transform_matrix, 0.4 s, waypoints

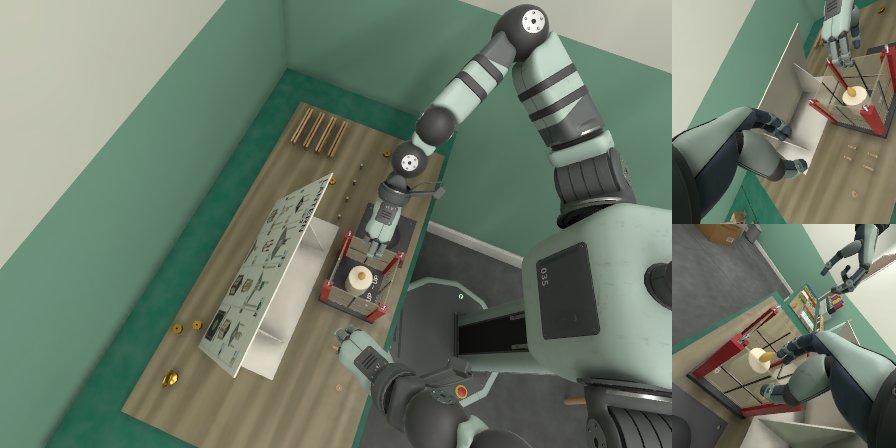R 426 -94 188, 4 11 -99, 25 96 11, 42, tips 12 12 104, 20 67 105, 5 66 105, -8 34 55. L 455 140 290, 1 0 -100, -78 63 0, 39, tips 13 -14 104, 20 -66 105, 6 -66 105, -8 -34 55. Base. Camera 540 168 880, -2 -39 -92, -99 -14 8
right matrix: -0.967 0.251 0.037 0.426 0.253 0.961 0.109 -0.094 -0.008 0.115 -0.993 0.188; gripper: 0.042; thumb: 0.012 0.012 0.104; index: 0.020 0.067 0.105; middle: 0.005 0.066 0.105; ring: -0.008 0.034 0.055
left matrix: -0.631 -0.776 0.005 0.455 -0.776 0.631 0.002 0.140 -0.005 -0.003 -1.000 0.290; gripper: 0.039; thumb: 0.013 -0.014 0.104; index: 0.020 -0.066 0.105; middle: 0.006 -0.066 0.105; ring: -0.008 -0.034 0.055
base: 0.000 0.000 0.000

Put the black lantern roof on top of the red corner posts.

right matrix: -0.970 0.245 0.016 0.401 0.245 0.968 0.050 -0.146 -0.003 0.053 -0.999 0.195; gripper: 0.052; thumb: 0.013 0.007 0.104; index: 0.020 0.071 0.105; middle: 0.005 0.071 0.105
left matrix: -0.631 -0.776 0.005 0.454 -0.776 0.631 0.002 0.140 -0.005 -0.003 -1.000 0.290; index: 0.021 -0.066 0.105
